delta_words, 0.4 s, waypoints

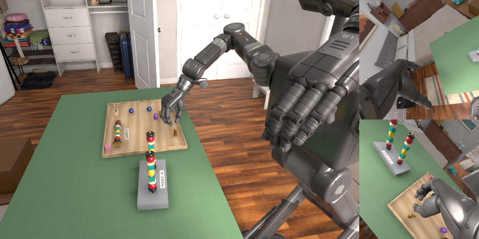R -27 538 901, 1 100 -3, -86 -1 -50, 15, tips 16 32 124, 24 62 125, 6 63 125, -10 40 66, -22 39 59. L 182 204 328, 0 100 0, 90 0 43, 96, tips 15 12 123, 21 -106 124, 4 -106 125, -13 -107 122, -28 -104 102. Base. Camera 643, 0 51 86, 100 0 0

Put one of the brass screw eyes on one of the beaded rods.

R right 8 down 45 away 44 tipaway 2 ccw 5 open 4t499497501i500501500m500501500r500500499l500501500 L right 0 tipaway 0 B500500500
